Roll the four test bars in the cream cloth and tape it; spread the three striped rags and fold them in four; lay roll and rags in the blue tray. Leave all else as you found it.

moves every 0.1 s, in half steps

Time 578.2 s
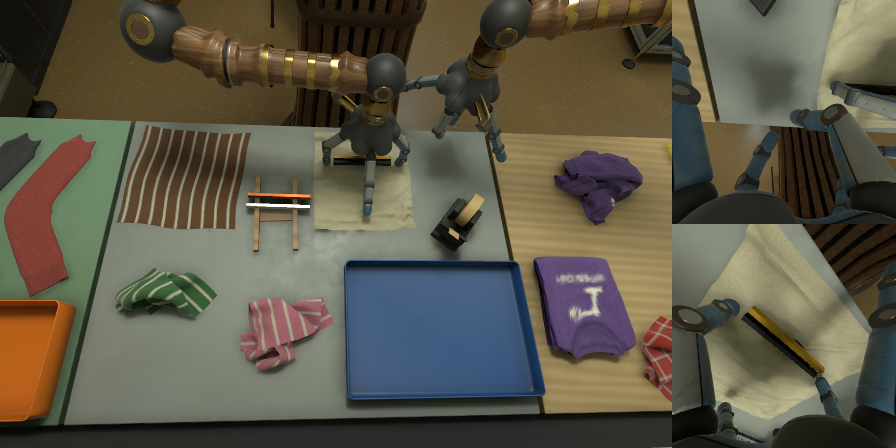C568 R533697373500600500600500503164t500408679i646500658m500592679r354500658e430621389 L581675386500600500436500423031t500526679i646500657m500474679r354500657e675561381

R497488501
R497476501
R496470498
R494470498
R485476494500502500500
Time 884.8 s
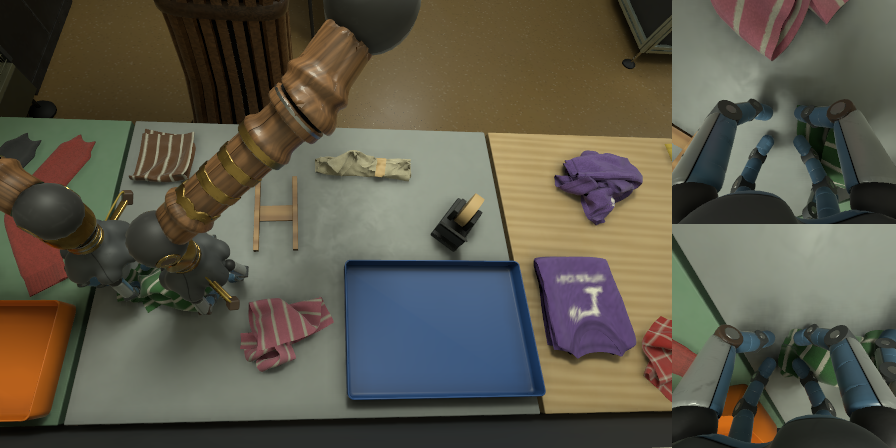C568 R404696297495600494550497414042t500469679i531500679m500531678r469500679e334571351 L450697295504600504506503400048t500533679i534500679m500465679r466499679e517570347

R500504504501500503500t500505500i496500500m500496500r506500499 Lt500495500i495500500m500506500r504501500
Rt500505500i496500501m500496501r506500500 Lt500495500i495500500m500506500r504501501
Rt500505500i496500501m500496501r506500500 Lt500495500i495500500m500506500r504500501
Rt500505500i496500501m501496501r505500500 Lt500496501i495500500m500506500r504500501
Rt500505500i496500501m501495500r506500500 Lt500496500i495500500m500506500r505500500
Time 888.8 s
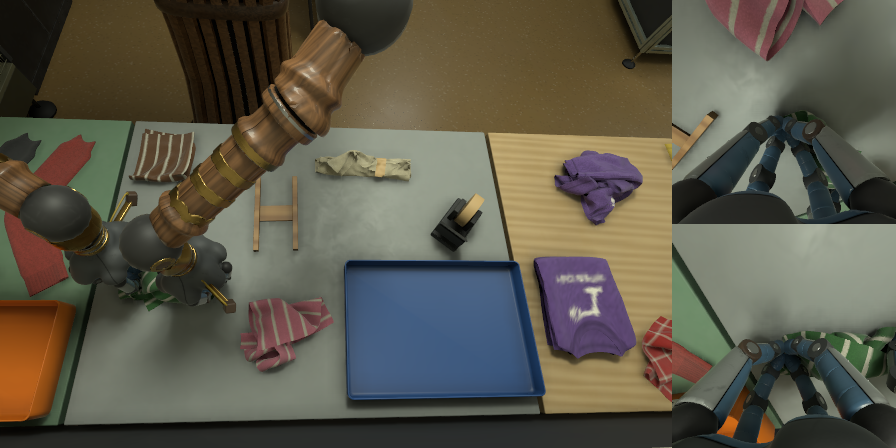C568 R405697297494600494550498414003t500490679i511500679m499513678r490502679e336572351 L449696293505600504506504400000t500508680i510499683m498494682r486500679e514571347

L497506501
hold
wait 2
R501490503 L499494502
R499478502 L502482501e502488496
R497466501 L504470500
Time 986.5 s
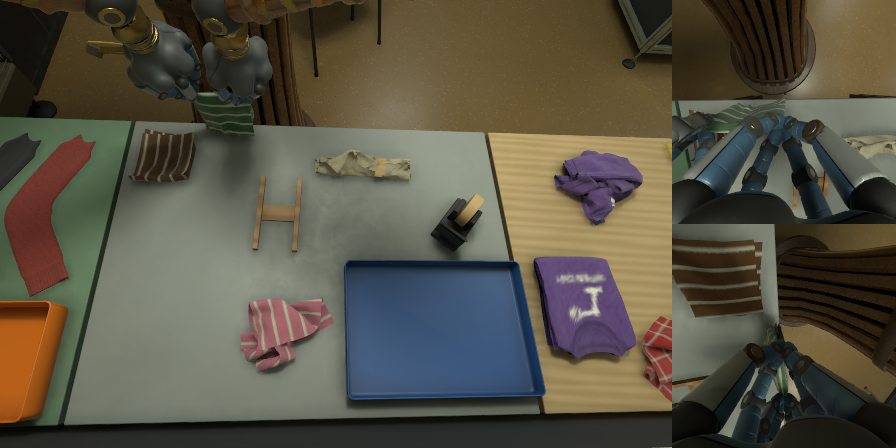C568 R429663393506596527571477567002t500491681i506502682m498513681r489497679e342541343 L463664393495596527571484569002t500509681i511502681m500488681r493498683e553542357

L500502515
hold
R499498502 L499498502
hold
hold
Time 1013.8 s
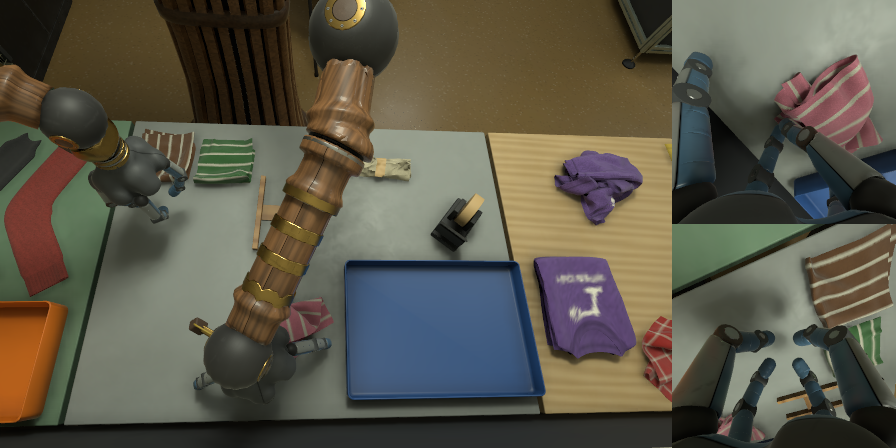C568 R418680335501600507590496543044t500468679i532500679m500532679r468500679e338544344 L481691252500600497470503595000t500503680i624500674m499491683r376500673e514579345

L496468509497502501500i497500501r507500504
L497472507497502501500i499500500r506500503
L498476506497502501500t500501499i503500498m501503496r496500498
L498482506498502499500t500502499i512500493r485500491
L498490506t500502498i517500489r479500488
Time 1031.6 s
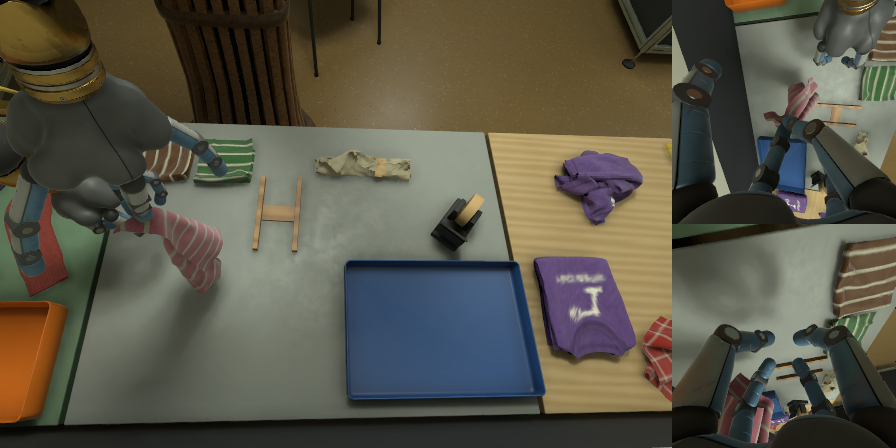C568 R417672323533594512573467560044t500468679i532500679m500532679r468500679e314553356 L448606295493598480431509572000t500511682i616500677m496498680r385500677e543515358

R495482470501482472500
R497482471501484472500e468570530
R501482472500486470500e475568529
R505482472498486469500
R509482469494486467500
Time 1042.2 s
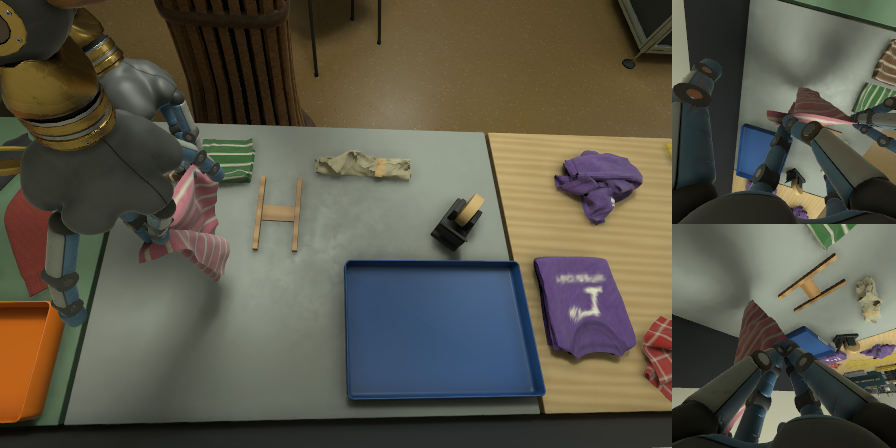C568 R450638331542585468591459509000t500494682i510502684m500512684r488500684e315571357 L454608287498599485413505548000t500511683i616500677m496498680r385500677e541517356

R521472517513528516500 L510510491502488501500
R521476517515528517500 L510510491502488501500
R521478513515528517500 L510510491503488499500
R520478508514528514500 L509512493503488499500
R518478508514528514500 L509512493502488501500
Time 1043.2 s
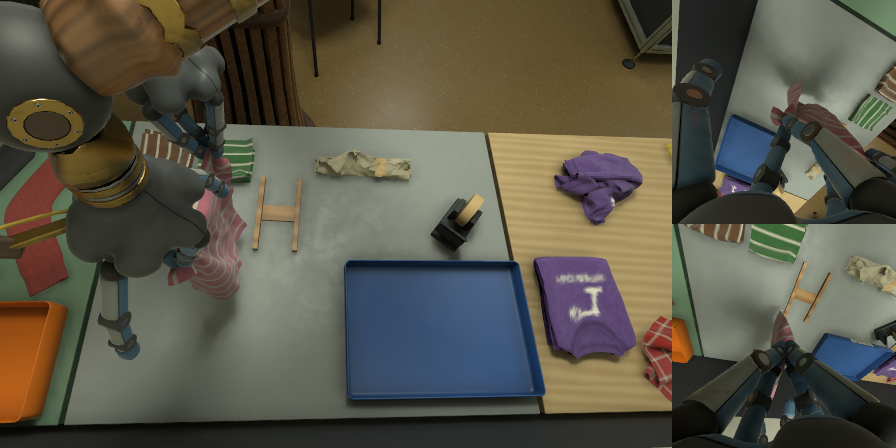C568 R459627334509598483587484454000t500494682i510502684m500512684r488500684e347561342 L460617282500600490405503530000t500511683i616500677m495498680r385500677e539522353

R518486499517526507500 L511522494502490501500
R516486498516526504500 L512522492502492501500
R513486499514524504500 L509522495502492501500
R511488500514520504500e530496495 L506518496500492500500
R509490499511518505500 L506514496500494500500
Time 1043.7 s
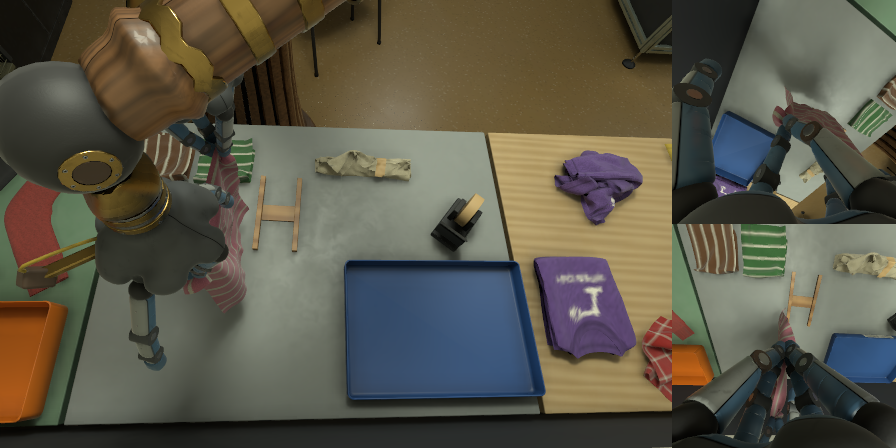C568 R463624333502600496575496434000t500494682i510502684m500512684r489500684e357561340 L463623280500600492403502522000t500511683i616500677m495498680r385500677e539527352

R508492501507514503500 L505512498500496500500
R506494502506510502500 L504510500500496500500
Le493502497
hold
hold
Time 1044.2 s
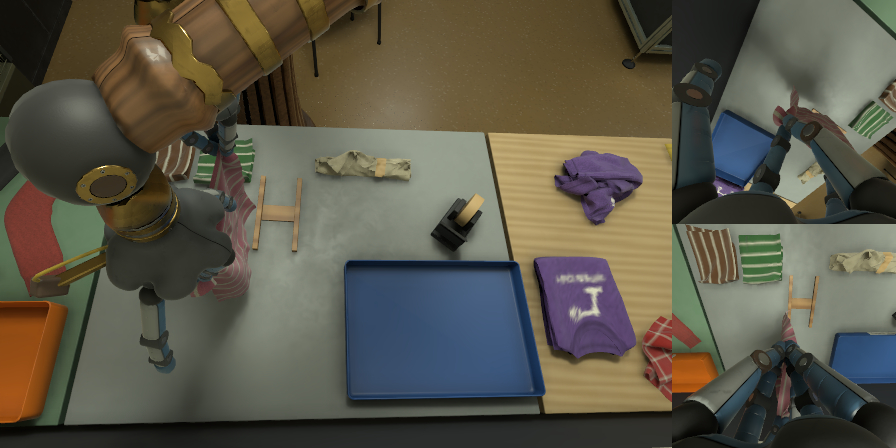C568 R464623333500600499571499429000t500494682i510502684m500512684r489501684e360560340 L464625279500600492402501520000t500511683i616500677m495498680r385500677e539527352

hold
hold
hold
hold
hold
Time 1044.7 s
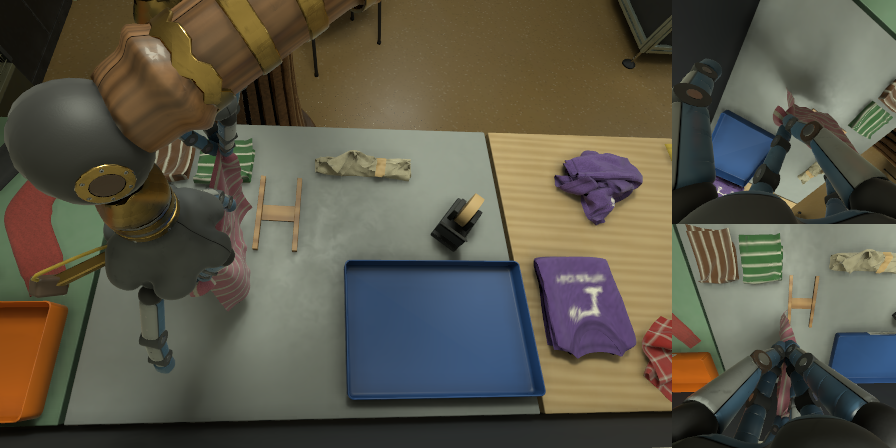C568 R464623333500600499571499429000t500494682i510502684m500512684r489501684e360560340 L464625279500600492402501520000t500511683i616500677m495498680r385500677e539527352

hold
hold
hold
hold
hold
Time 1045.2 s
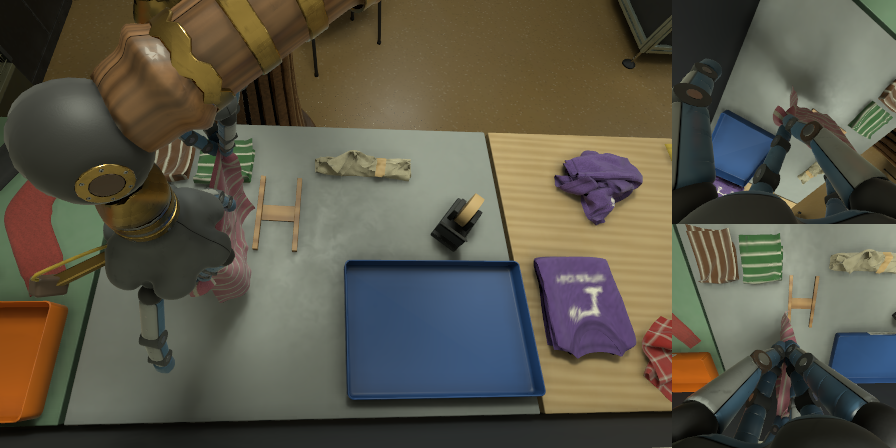C568 R464623333500600499571499430000t500494682i510502684m500512684r489501684e360560340 L464625279500600492402501520000t500511683i616500677m495498680r385500677e539527352

hold
hold
hold
hold
hold
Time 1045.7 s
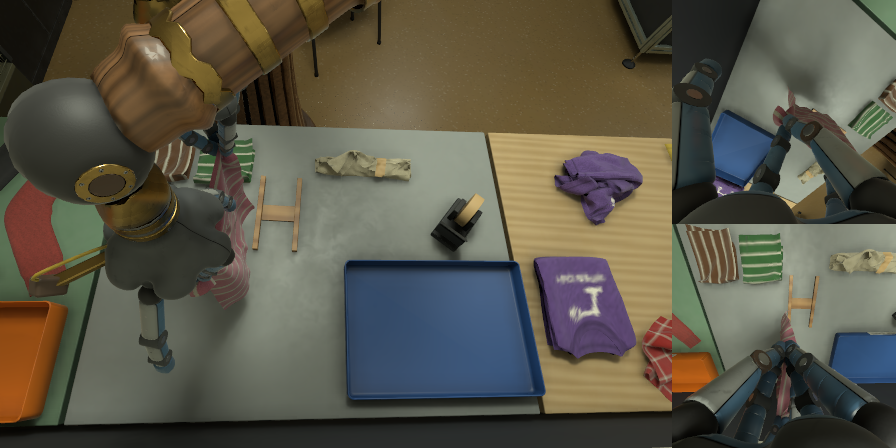C568 R464623333500600499571499430000t500494682i510502684m500512684r489501684e360560340 L464625279500600492402501520000t500511683i616500677m495498680r385500677e539527352

hold
hold
hold
hold
hold
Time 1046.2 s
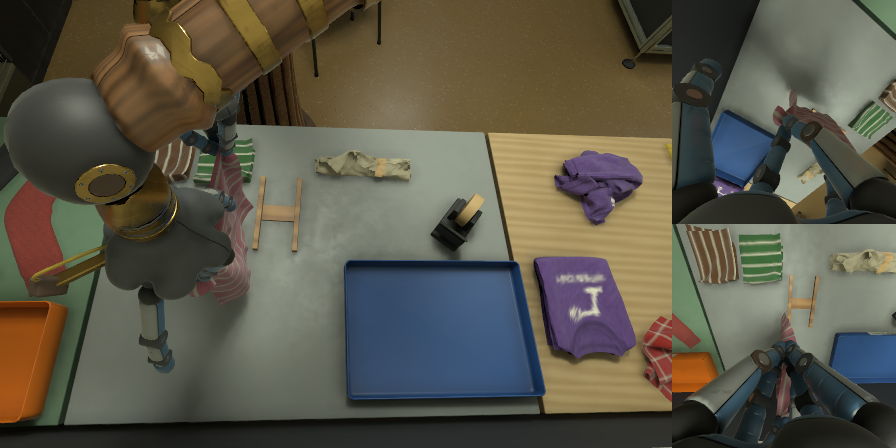C568 R464623333500600499571499430000t500494682i510502684m500512684r489501684e360560340 L464625279500600492402501520000t500511683i616500677m495498680r385500677e539527352

hold
hold
hold
hold
hold
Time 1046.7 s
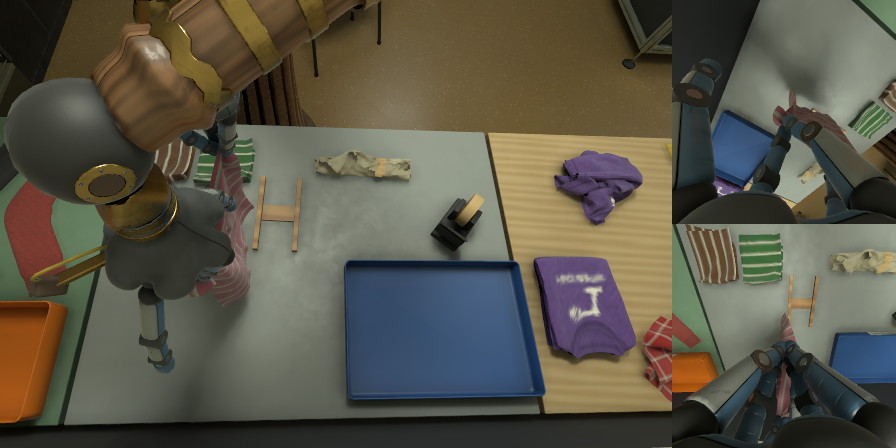C568 R464623333500600499571499430000t500494682i510502684m500512684r489501684e360560340 L464625279500600492402501520000t500511683i616500677m495498680r385500677e539527352

hold
hold
hold
hold
hold
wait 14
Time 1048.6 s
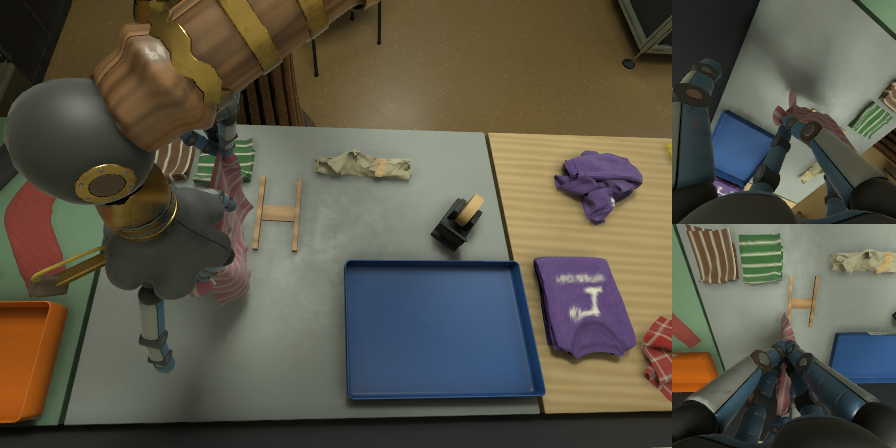C568 R464623333500600499571499430000t500494682i510502684m500512684r489501684e360560340 L464625279500600492402501520000t500511683i616500677m495498680r385500677e539527352

hold
hold
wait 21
R497500503501496498500 L506500502500498504500
R497502503501494498500 L514502504500496511500
R497502501500492500500 L523506503499494517500
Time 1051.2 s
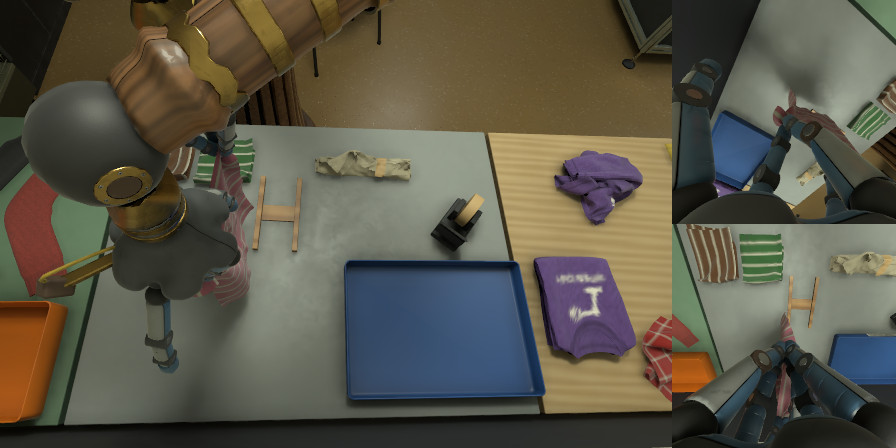C568 R464624333501600500573499431000t500494682i510502684m500512684r489501684e359561340 L465626279496600493402498519000t500511683i616500677m495498680r385500677e542528353

R499504502499488502500 L528508505499492519500
R498506504500486500500 L533512505500490522500
R497506503500486500500 L533510505500490526500
R495506502498486499500 L534512506499488528500
R495506502498484499500 L537512505497488527500e559548535
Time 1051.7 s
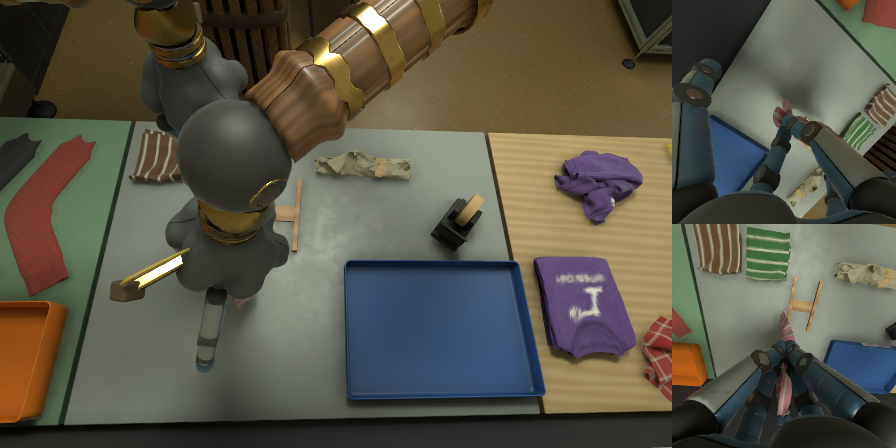C568 R463625333501600500580499440000t500494682i510502684m500512684r489501684e359562340 L473628280478597491403479512000t500511683i616500677m495499680r385500677e559538362

R495506502500484500500 L535512504498490525500e554546538
R496504500500486500500 L533510505500490526500
R497504501500488500500e500500500 L528510505501490524500
R497504503500488500500 L526508504499492519500
R497502503500490500500 L520506504498494514500
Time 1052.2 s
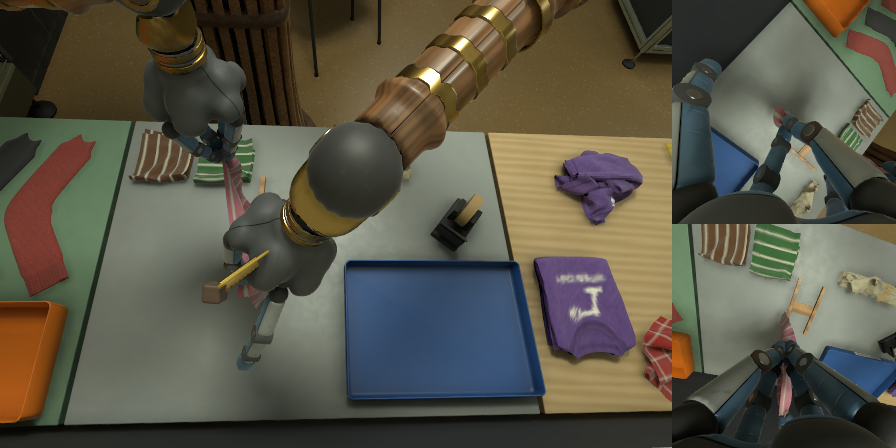C568 R463627333501600500588499452000t500494682i510502684m500512684r489500684e359562340 L482632281457589488410456502000t500511683i616500677m494499680r385500677e573549373

R495502502500494500500 L514504504499494513500
R495500502500496500500
R497498503 L499500502
hold
hold
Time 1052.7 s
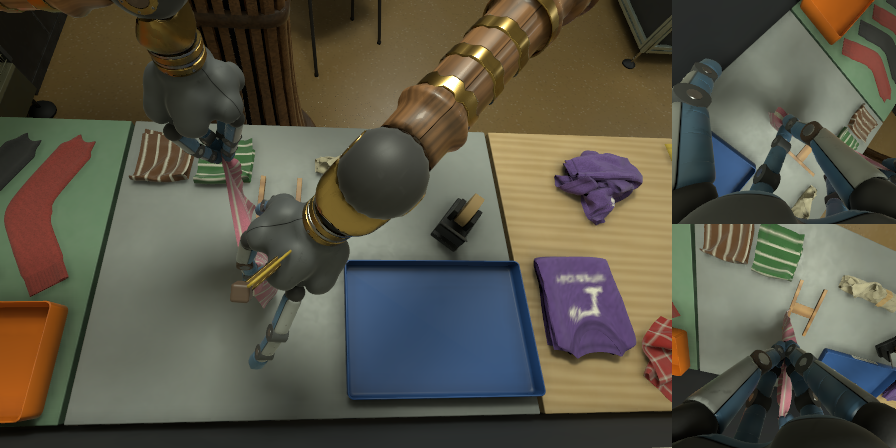C568 R463628333501600500589499455000t500494682i510503684m500512684r489501684e358562340 L484633281452587486413451500000t500511683i616500677m494499679r385500677e576553376

hold
hold
hold
hold
hold
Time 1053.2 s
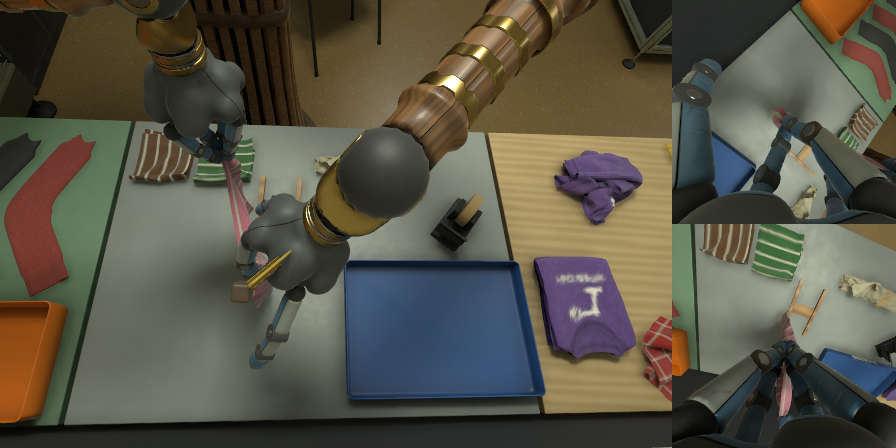C568 R463628333501600500589499455000t500494682i510503684m500512685r489501684e358562340 L484632281452587486413451500000t500511683i616500677m494499679r385500677e576553376

hold
hold
hold
hold
hold
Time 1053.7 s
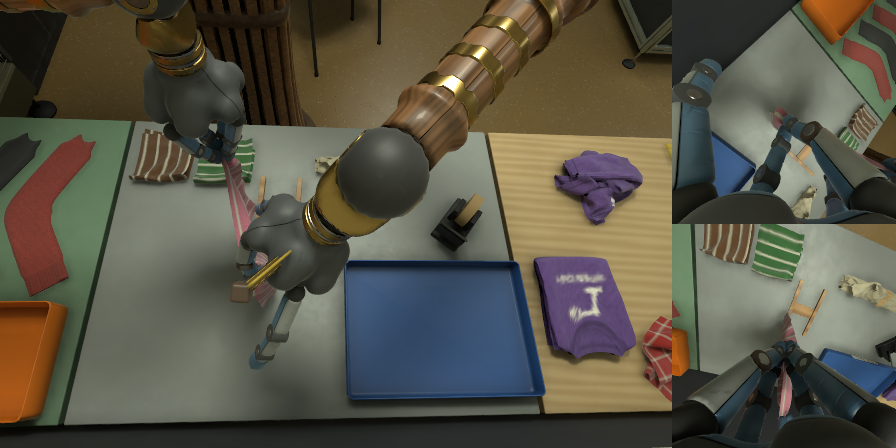C568 R463628333501600500589499455000t500494682i510503684m500512685r489501684e358562340 L484632281452587486413451500000t500511683i616500677m494499679r385500677e576553376

hold
hold
hold
hold
hold
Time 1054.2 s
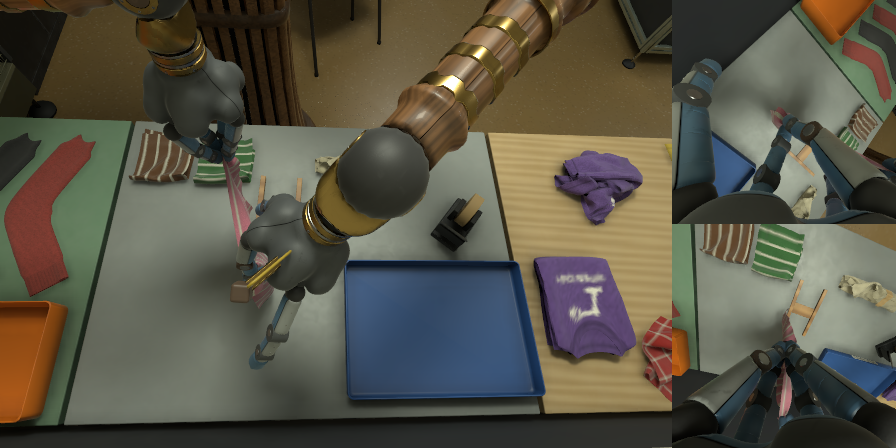C568 R463628333501600500589499455000t500494681i510503683m500512685r489501683e358562340 L484632281452587486413451500000t500511683i616500677m494499679r385500677e576553376

hold
hold
hold
hold
hold
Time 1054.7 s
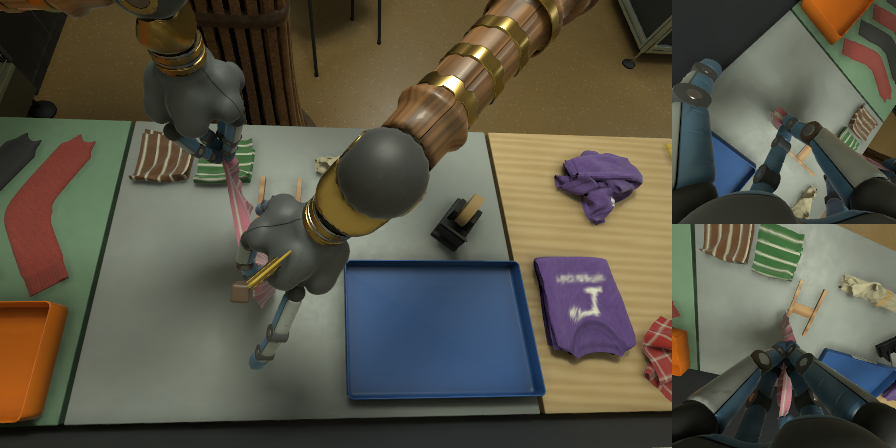C568 R463628333501600500589499455000t500495681i509503683m500513685r489501683e358562340 L484632281452587486413451500000t500511683i616500677m494499679r385500677e576553376

hold
hold
hold
hold
Rt500529481
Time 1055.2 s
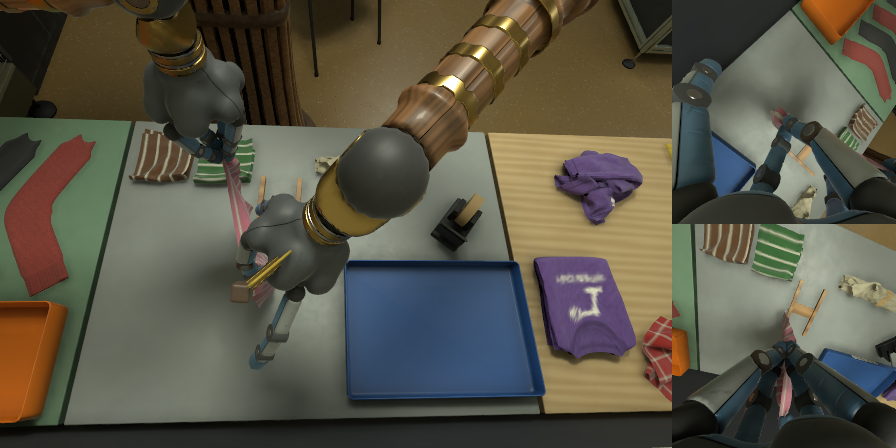C568 R463628333501600500589499455000t500495681i509503683m500513685r489501684e358562340 L484632281452587486413451500000t500511683i616500677m494499679r385500677e576553376

hold
hold
hold
hold
hold
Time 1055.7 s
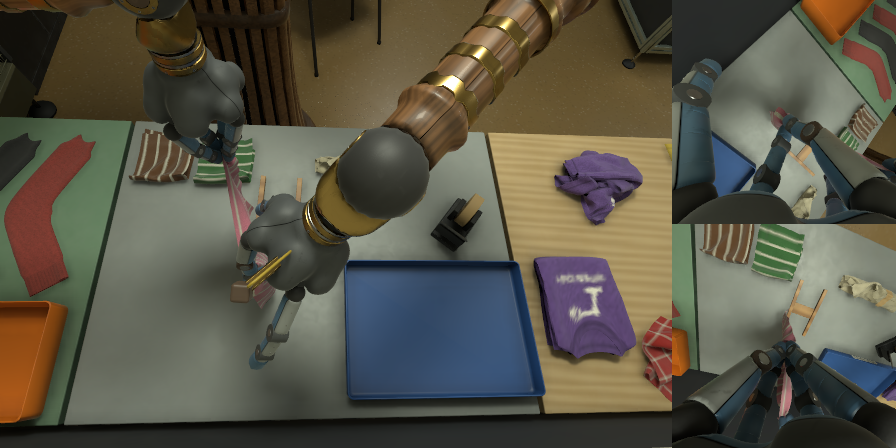C568 R463628333501600500589499455000t500495681i509504683m500513685r489501684e358562340 L484632281452587486413451500000t500511683i616500677m494499679r385500677e576553376

hold
R492506503498502499500 L489506500500502500500
R488516504499506497500 L479514498501504498500
R481524503500508496500r544499468 L467520497502504496500
R476526505502508496500 L458524498502504496500
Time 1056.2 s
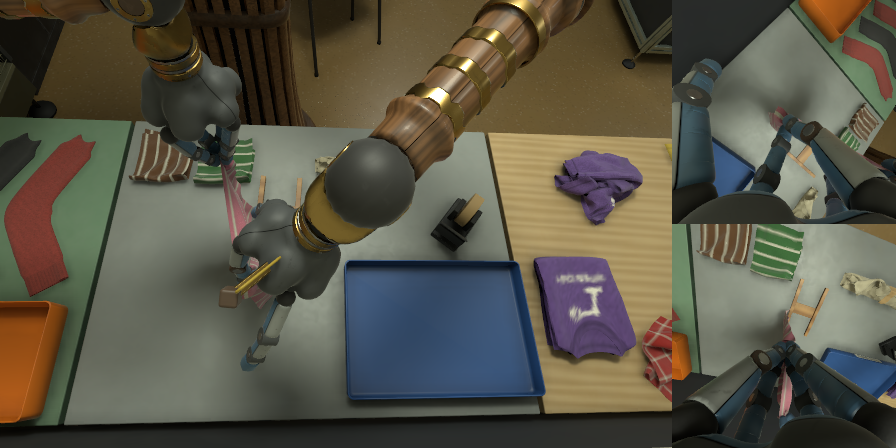C568 R461631333502600499588498452000t500495681i509504683m499513685r489501683e355565341 L480635280452587488412452502000t500511683i616500677m494499679r385500677e573554373

R472528506502508496500e471518507 L453526498502504496500e461512464
R470526505500508496500 L451524497502506496500e456510460
R466524503500510496500 L447520497502506496500e453512461
R462522504500510494500 L441518497502504494500e448512459
R455520503500510494500 L434518498500504494500e444502457
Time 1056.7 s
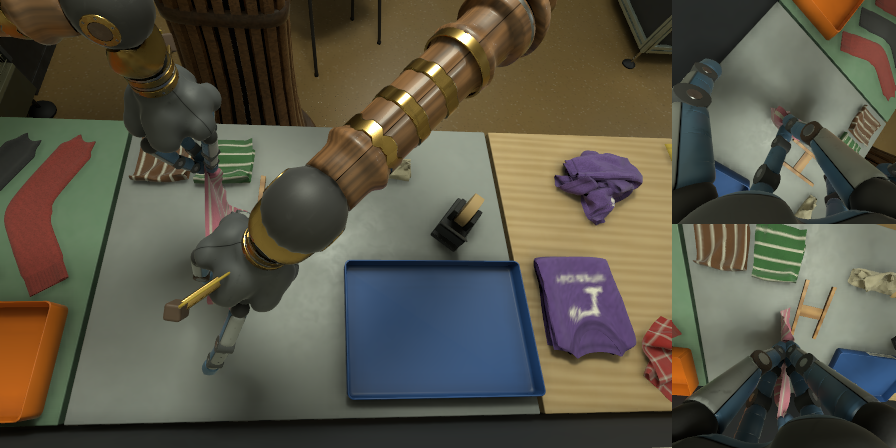C568 R454638333506600500584495445000t500495681i509504683m499513685r489501684e345570344 L468642279455589493411455505000t500511683i616500677m494499679r385500677e562556363

R451522503500512494500 L429518499500504494500
R452520502500512494500 L430516497500504494500
R449524503500510494500 L431520499500504494500
R449528503501506492500 L435526501500504494500e437514465
R451532503501504492500 L439528501500504494500e436512467
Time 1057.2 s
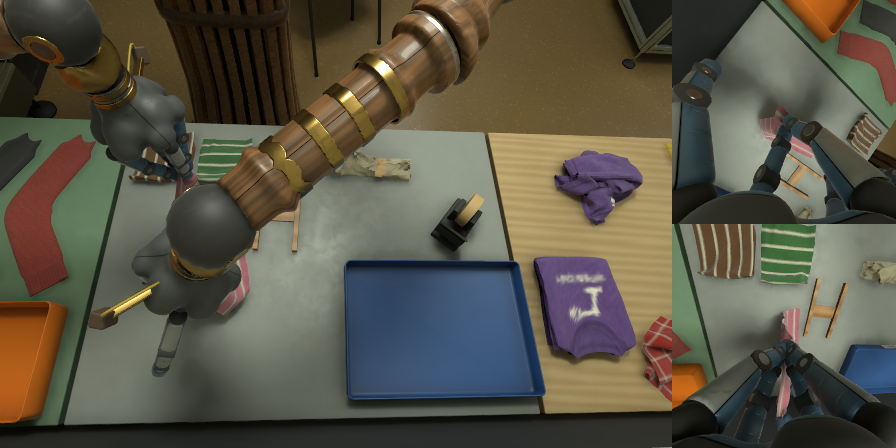C568 R440645333513599499577490437000t500495681i509504683m499513685r489501684e328578352 L448649278460592496408461508000t500511683i616500677m494499679r385500677e547558354

R450536501501506492500 L442530500500502494500e435514469
R449540503502506490500 L444534500500502494500e432520470
R449540503502504490500 L444536500500502494500e433520474
R449542503501504492500 L445538501500502496500e436524478
R452542502499504491500 L447540502500502496500t500465478e433526479
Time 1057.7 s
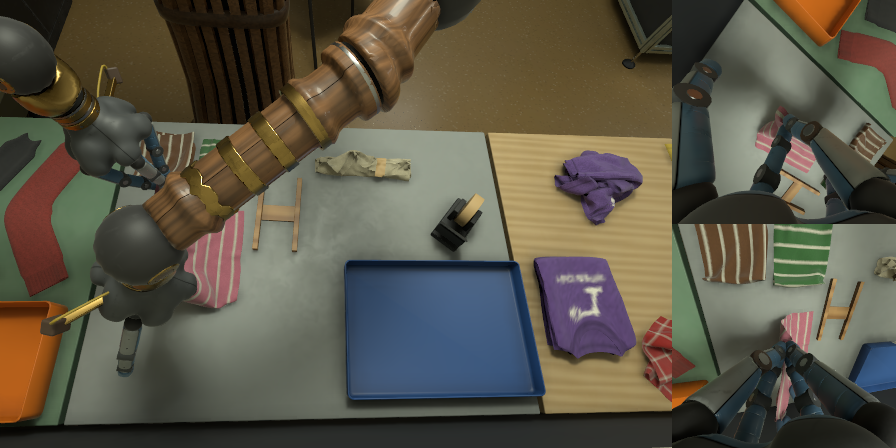C568 R426656333521598500573484433000t500495681i509504683m499513685r489501684e312587364 L433659278465594499407465510000t500511683i616500677m494499679r385500677e531561347

R454544502499504491500 L449540503500502496500
R454544500501504492500 L452540502498502495500
R456546501501502492500e464524546 L454542502499502493500
R455548503500502494500 L452544502499502493500
R455548503500502494500 L452544502498500495500
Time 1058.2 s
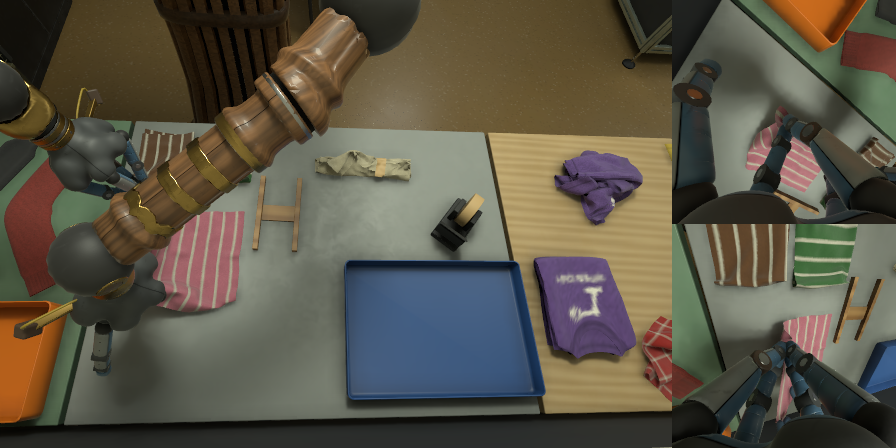C568 R414669333529596500570479431000t500495681i509504683m499513685r489501684e300595378 L419671278470596500405471512000t500511683i616500677m494500679r385500677e514568343

R458548502499502491500 L455546503498500495500
R461546501499502491500 L461542501496502494500e429526494
R464542502500504494500 L464540502496502494500e435524499
R467538501500504494500 L467534501498502495500e436524502
R471534501500502494500 L471532503e439526501
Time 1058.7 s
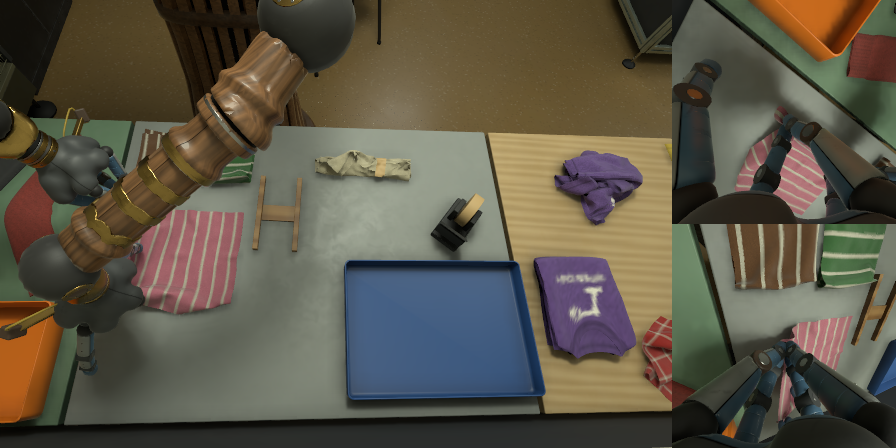C568 R403682333536593500566474430000t500495681i509504683m499513685r489501684e293602392 L408683278476597500404476513000t500511683i616500677m494500679r385500677e498574343

R473534502500500494500 L473530502497502497500
R473532502500500496500 L476528501
R477528503500500496500 L475526503
R480526502500500496500 L480524502499502497500
R482522501500500496500 L481522503
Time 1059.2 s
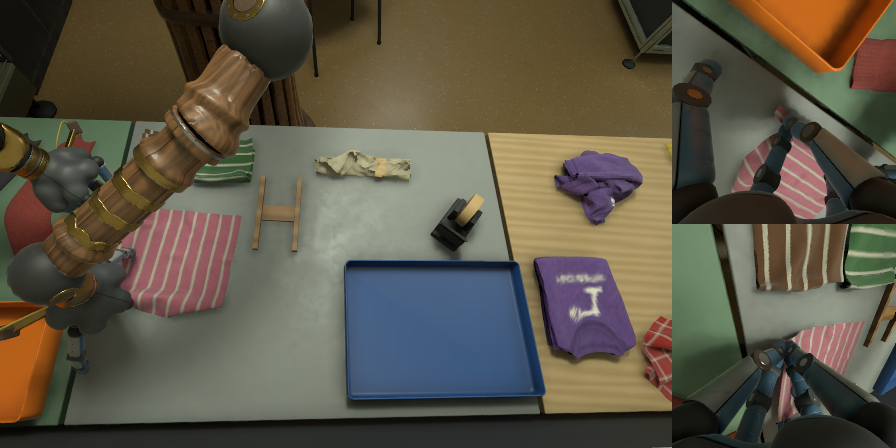C568 R397691333541591500565471430000t500495681i509504683m499513685r489501684e290606400 L401691278478598500404478515000t500511683i616500677m494500679r385500677e486580344

R487518501499500497500 L487514501
R490512502499500497500e498502506 L492510503498500499500
R497504503 L497504503
hold
R501498503
hold
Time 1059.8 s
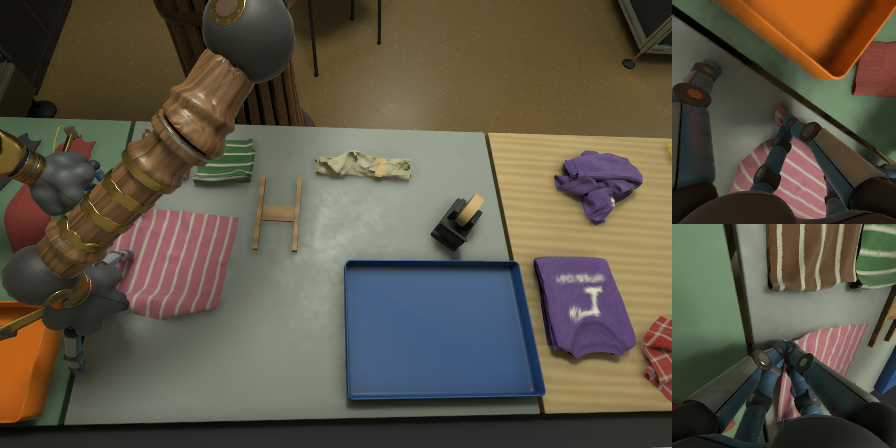C568 R394694333543590500564469430000t500495681i509504683m499513685r489501684e289607402 L398694278479598499403479515000t500511683i616500677m494500679r385500677e482582345

hold
hold
L504496502
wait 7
Rt500527482i457496471m501455469r542499469 Lt500468480i501500500m504535475r499500499
Rt500511491i476496484m501473481r521499485 Lt500481487i510500495m504518487r489500494
Rt500484498i508496495m501504493r494499494 Lt500502494i517500491m504491498r483500491
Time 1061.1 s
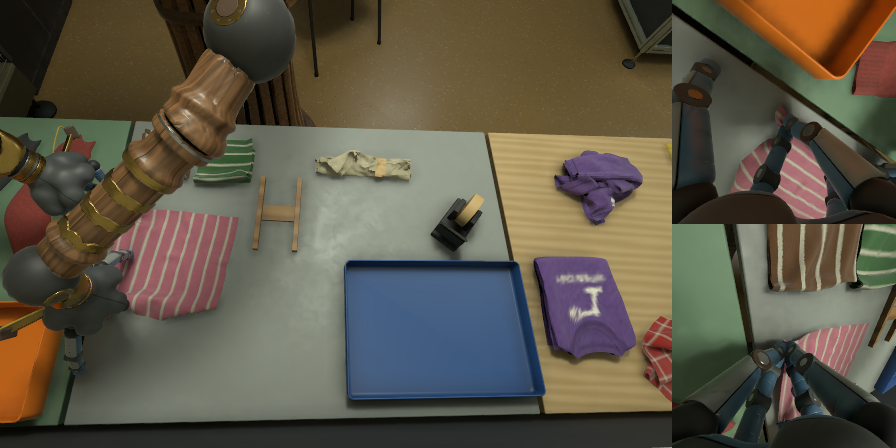C568 R394694333543590500564469430000t500495681i509504683m499513685r488501684e289607402 L398694277479598499403479515000t500512683i617500676m494500679r384500677e482582345

Rt500470498i527496496m501522496r477499497 Lt500514497i522500486m504474500r477500486
Rt500470499i526497499m501528496r474501499 Lt500516498i519500487m507471499r481500487
Ri522500500m500525499r476501500 Lt500515499i514500490m505475501r486500489
Rm500511499r489500499 Lt500505499i508500494m502490501
Rm500502500r497500499 Lm500499501
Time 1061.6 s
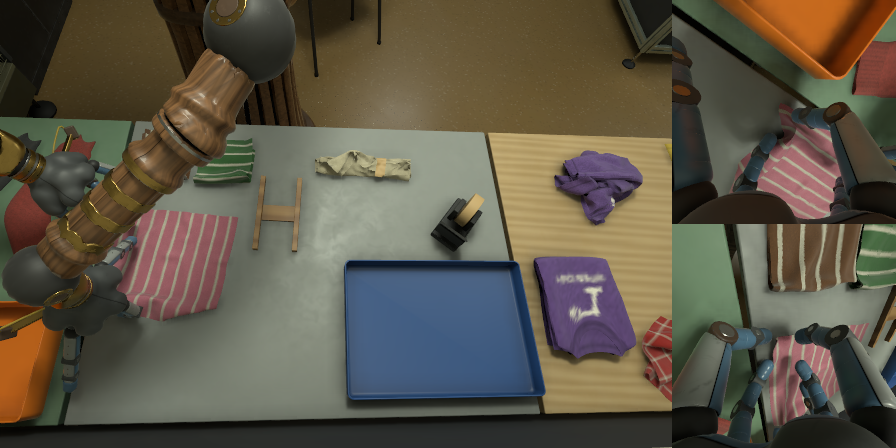C568 R394694333543590500564469430057t500463678i536500679m500539678r462500679e289607402 L398694277479598499403479515039t500529679i645500658m501470678r355500659e482582345

hold
R499496502 L503496503
L503494503
R499494502
R499494502 L501494503
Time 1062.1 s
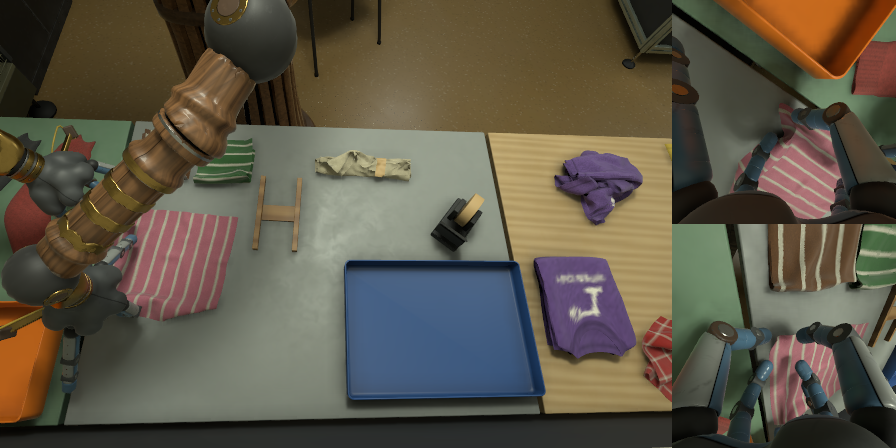C568 R394693333543590500564469430056t500462678i537500679m500538678r462500679e289606403 L398693277479598499403479515037t500528679i646500658m500472679r354500658e482582345

R499494502 L501492503
R499490502499500502500 L503490503501502498500
R498484504500500506500 L504484502501504498500
R500478504500500511500 L504478502499506497500
R501470507501500513500 L508472501499508497500
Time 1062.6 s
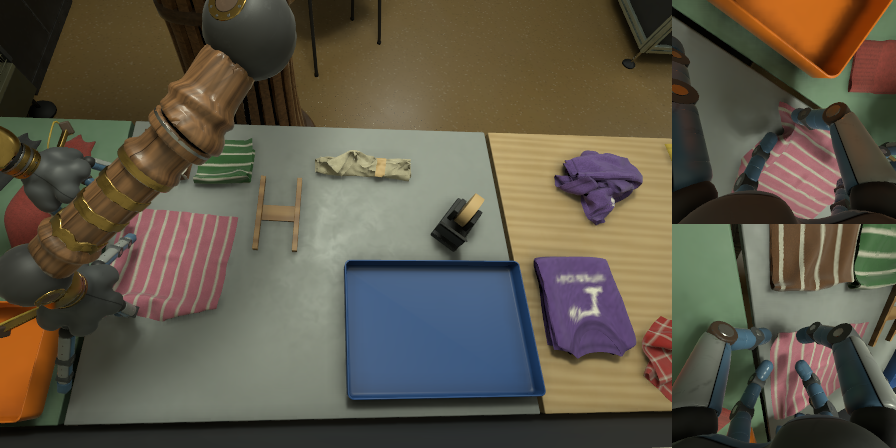C568 R393690333539592499565472430056t500462678i537500679m500538678r462500679e288604401 L399690277480598500404481518037t500528679i646500658m500472679r354500658e483580344

R501466509501500513500 L509468499499508497500
R501470509499500513500 L510466498497506497500e495480496
R504476510499500513500 L513470499498510495500e496480498
R511482511501500513500 L519474497496518494500e492484494
R525486513500500515500 L526480496495524491500
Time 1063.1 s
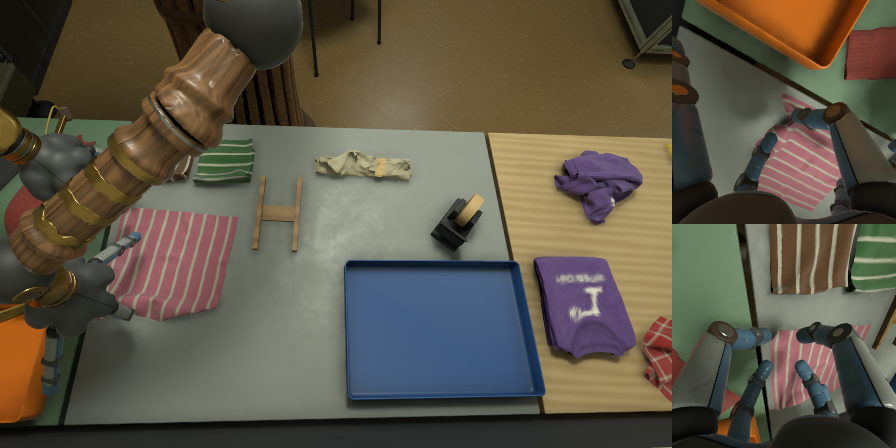C568 R393683335528596499568480430056t500462678i537500679m500538678r462500679e289598394 L402683276484599499405485529037t500528679i646500658m500472679r354500658e485574343

R538488512499500517500 L535480493494528489500
R550488514500500515500e546488437 L542480492494528489500
R559490514500500515500 L546482493493526491500
R561490515500500515500 L549482492493524491500
R561492515499500513500 L549484492495520491500
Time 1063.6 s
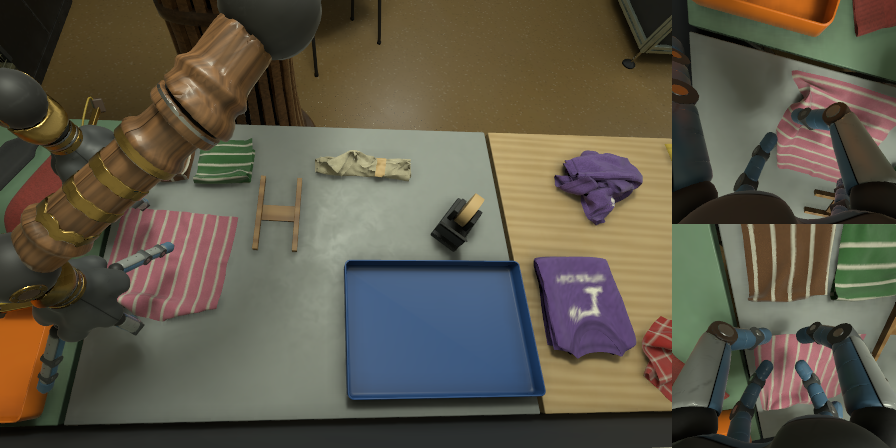C568 R405681338514599499570490429056t500462678i537500679m500538678r462500679e301596378 L413678273493600495415496552037t500528679i646500658m500472679r354500658e490568341

R556492512501500509500 L542486494496518494500
R546494510501500507500 L535490495498514495500
R534498508500500504500 L525492497497508497500
R517500505 L513496501
R506498502
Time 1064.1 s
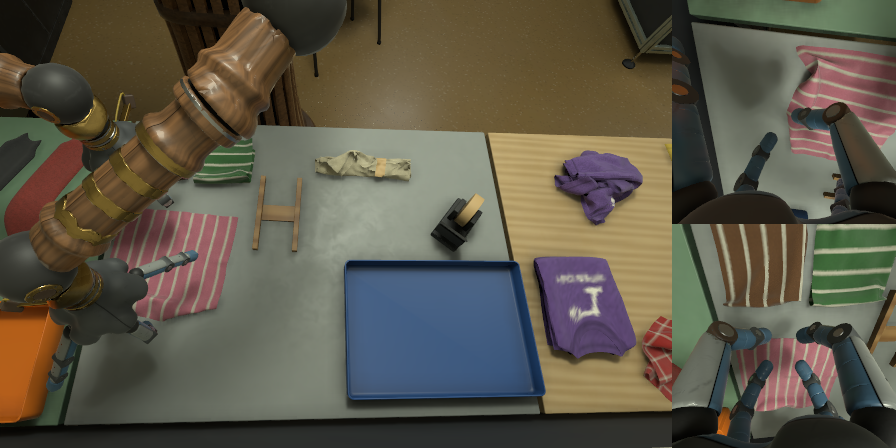C568 R416680340508600500571494429056t500462678i537500679m500538678r462500679e311597370 L421677271496600493421501561037t500528679i646500658m500472679r354500658e496566341

hold
R501498503
Lt500501501i499500501m500499501
Lt500516505i493500505m500484505r507500505
Lt500542508i481500513m500456507r519500513
